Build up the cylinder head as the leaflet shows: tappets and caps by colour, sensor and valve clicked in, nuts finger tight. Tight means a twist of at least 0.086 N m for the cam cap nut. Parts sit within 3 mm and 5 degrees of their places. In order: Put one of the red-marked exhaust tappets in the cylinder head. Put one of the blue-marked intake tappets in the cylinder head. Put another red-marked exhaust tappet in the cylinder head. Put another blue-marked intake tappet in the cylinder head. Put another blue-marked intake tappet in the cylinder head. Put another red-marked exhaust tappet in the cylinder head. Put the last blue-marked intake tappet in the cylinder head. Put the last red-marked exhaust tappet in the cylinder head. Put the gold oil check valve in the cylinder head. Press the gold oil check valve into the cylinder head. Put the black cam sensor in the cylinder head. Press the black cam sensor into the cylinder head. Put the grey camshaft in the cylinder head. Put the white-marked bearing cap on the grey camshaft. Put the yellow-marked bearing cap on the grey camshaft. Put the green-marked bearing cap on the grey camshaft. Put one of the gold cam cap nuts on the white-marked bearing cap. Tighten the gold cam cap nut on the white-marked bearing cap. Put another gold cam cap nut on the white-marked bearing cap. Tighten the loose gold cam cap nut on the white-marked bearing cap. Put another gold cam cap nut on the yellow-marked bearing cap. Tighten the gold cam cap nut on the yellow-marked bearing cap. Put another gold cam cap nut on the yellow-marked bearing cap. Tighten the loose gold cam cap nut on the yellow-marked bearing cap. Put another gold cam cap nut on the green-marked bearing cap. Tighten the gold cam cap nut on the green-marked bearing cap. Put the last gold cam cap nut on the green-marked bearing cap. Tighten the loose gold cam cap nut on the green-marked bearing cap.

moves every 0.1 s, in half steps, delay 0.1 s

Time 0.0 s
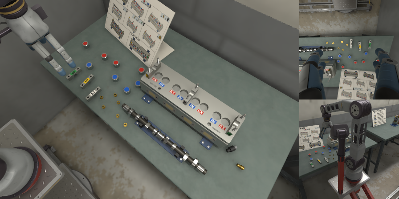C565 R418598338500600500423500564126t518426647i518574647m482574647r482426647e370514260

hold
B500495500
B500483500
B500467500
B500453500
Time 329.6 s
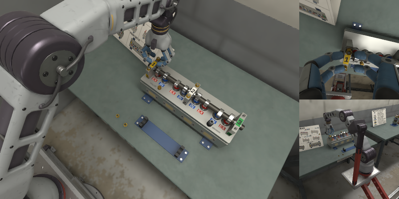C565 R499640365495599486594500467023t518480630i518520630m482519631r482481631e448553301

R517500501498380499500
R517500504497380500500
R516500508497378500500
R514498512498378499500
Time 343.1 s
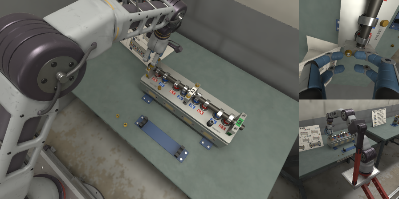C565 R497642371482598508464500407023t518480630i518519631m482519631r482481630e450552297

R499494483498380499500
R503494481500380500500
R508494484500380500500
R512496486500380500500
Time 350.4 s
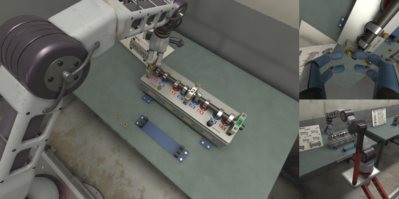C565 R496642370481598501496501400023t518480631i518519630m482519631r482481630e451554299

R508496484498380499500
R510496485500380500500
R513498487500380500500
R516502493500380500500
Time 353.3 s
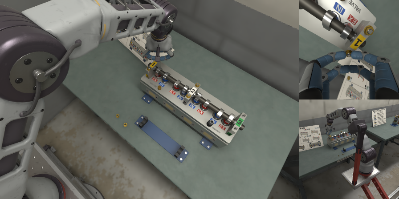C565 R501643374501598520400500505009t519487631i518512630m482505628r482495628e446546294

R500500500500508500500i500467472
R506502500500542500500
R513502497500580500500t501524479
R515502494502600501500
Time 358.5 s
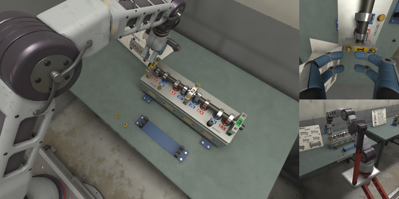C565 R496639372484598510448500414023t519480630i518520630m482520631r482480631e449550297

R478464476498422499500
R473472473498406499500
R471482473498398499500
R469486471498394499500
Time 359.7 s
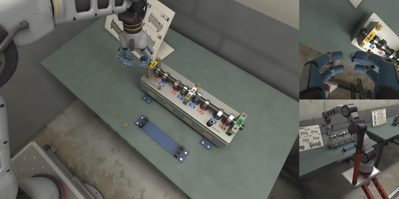C565 R478631353501599483600500503025t519480630i518520630m482520631r482480631e433536290

R467510467500394500500
R467510467500394503500
R470512467500396503500
R470516467502396501500
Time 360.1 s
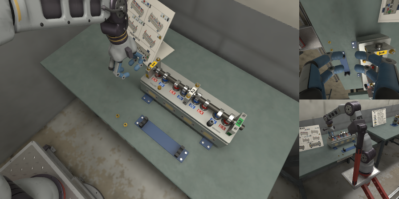C565 R472633347511599489569500572025t519480630i518520630m482520631r482480631e425529282

R467518467502394501500
R470520467499394502500
R470524467499396502500
R470528467499396502500
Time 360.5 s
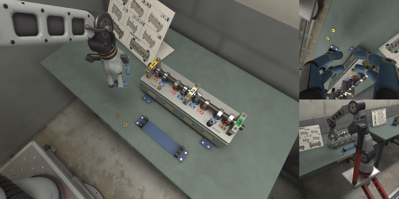C565 R466637340515599500500500600025t519480630i518520630m482520631r482480631e419523273

R470532467499394502500
R472538468499394502500
R473544470499398502500
R473552470499400502500
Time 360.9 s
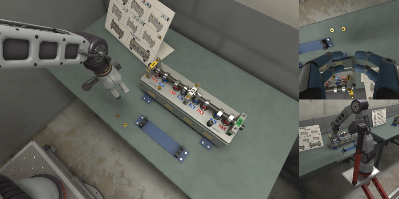C565 R459645333510599509431500572025t519480630i518520630m482520631r482480631e417521267

R473566470499404502500
R475582471497408500500
R481598479498424499500
R486604486500446500500
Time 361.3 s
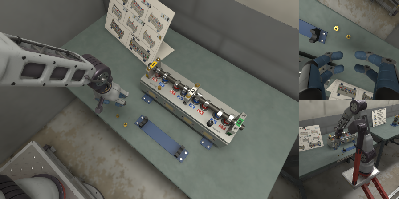C565 R454660327502599512401500512025t519480630i518520630m482520631r482480631e420523270

R492594491500468500500
R497578495500484500500
R498556499
R500540500
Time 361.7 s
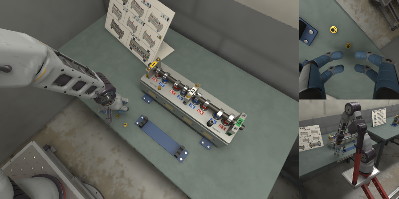C565 R452678326499599512400500491025t519480630i518520630m482520631r482480631e430531283

R500520500
hold
hold
hold
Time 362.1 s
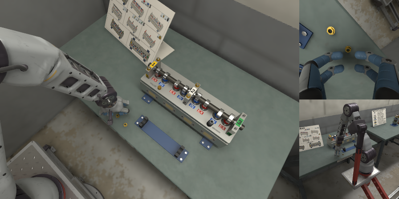C565 R452682326499599512400500491025t519480630i518520630m482520631r482480631e432534287

hold
hold
R501500498
R503500497
R503500497
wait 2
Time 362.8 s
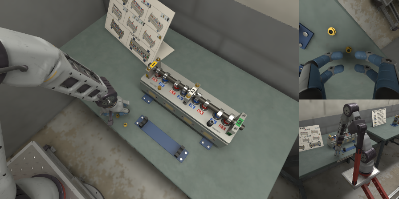C565 R453682325499599512400500491025t519480630i518520630m482520631r482480631e432534287

R504508501500518500500
R507516501500534500500
R506520500500528500500
R501518498t500502500i500499500m500498500r500502500
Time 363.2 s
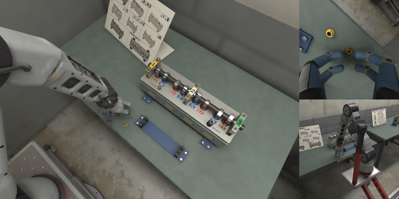C565 R454684326500599512400500504025t519480630i518520630m482520631r482480631e433535288

R500518500t500505500i500495500m500495500r500505500
R500512500t500505500m500495500
R500506500t500504500i500495500m500495500r500505500
Ri500495500m500495500r500505500
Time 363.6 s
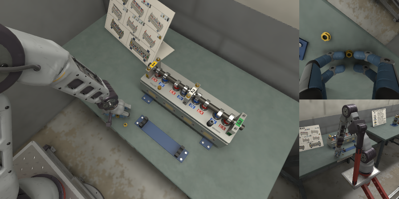C565 R454687326501599512400500508017t519484630i518517630m482516631r482483631e435537290

R500502500t500502500i500496500m500495499r500505500
Rt500503501i500496501m500495500r500505500
Rt500498500i500500501m500495500r500505500
Rm500495500r500505500
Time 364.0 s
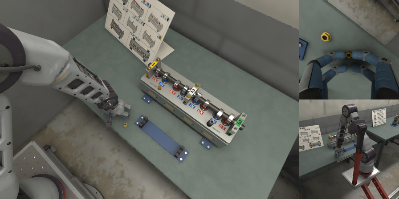C565 R454687325501599512400500508011t519486630i518514630m482511631r482489631e435537290

Rm500495500r500505500
Rt500502500i500498499m500498499r500502499
Rt500505499i500494498m500496497r500504497
Rt500507498i500491496m500493495r500507495
Rm500493495r500507495
Rt500507497i500490495
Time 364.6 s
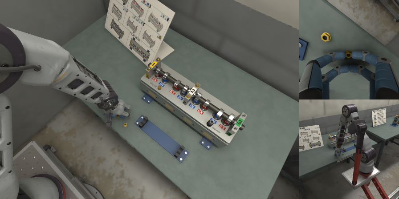C565 R454687325501599512400500508011t519486630i518513630m482506629r482494629e435537290

R500500500
R500486500
R500468500
R506444500t500505497i500491496m500495497r500505497
R513426497t500504498i500493497m500497498r500503498
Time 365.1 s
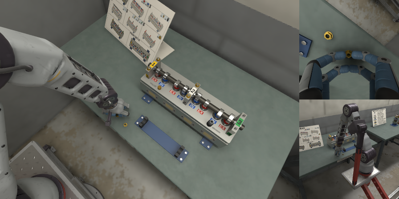C565 R454683325501599512400500508011t519486631i518513631m482506629r482494629e433535288

R529410493t500503498i500494497m500498499r500502499
R547404487500498500500m500497499
R571410481499496502500t500504498i500493496m500496498r500504498
R589420478497494500500t500505498i500492496
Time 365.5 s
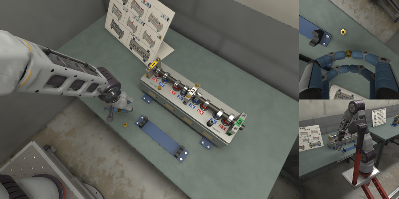C565 R462664323501599513400500508011t519486631i518513631m482506630r482494630e428526275

R601434475498494499500t500505497m500495497r500505497
R608442473500496500500t500506497i500491495m500494497r500506497
R612452472500496500500i500490494m500493496r500507496
R615458471500494500500
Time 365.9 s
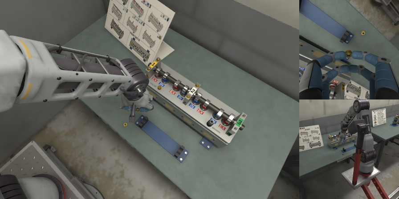C565 R483650318500599512400500504011t519486631i518513631m482506630r482494629e431524266

R615464471498494499500
R618470471498496499500i500491496m500495497r500505497
R619472470498496499500t500505497i500492496r500505498
R621476468500494500500i500493496m500496498r500504498
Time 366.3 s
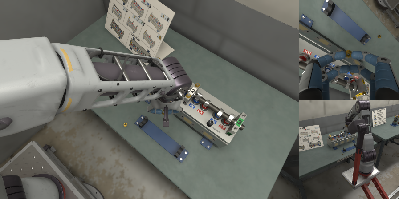C565 R508642312500599512400500500011t519486631i518513631m482506630r482494629e441527263

R619480470501494498500t500504498i500494497m500497499r500503499
R621482471500494497500t500503498m500498499r500502499
R621486471498494499500r500503499
R621490471500494500500t500504498i500493497m500496498r500504498
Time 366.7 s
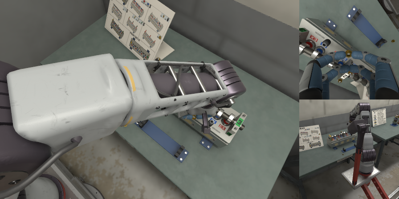C565 R534638306499599512400500495011t519486631i518513631m482506630r482493630e455535263

R615492471501496498500t500505497i500492496m500495497r500505497
R607496472501496498500
R591500475t500506497i500491495m500494496r500506496
R575506482498496499500i500490494m500493496r500507496
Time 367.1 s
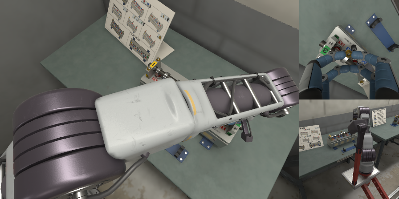C565 R557636300498599512400499492011t519486631i518513631m482506630r482494630e471548262

R549510489t500506496
R528516495t500505497i500492496m500496498r500504498
R511510496501500498500t500503498i500495497m500498499r500502499
hold
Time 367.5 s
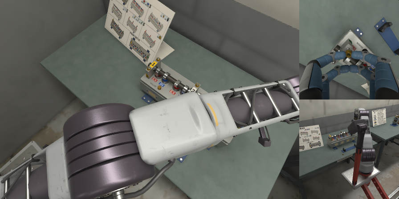C565 R567638298498599512400500490011t519486631i518513631m482506630r482494630e480558262

hold
hold
R500504500
R502508501
R502508501
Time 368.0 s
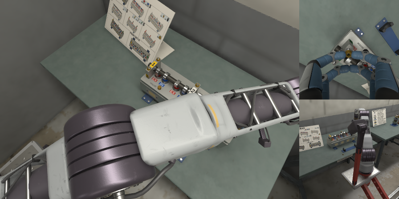C565 R567639298499599512400500490011t519486631i518513631m482506630r482494630e480558262

R500506500
R498506499
R500508500
R500508500
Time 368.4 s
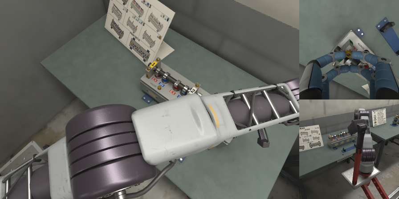C565 R567640298499599512400500490011t519486631i518513631m482506630r482494630e480559262

R500508500
R500506500
R500506500
hold
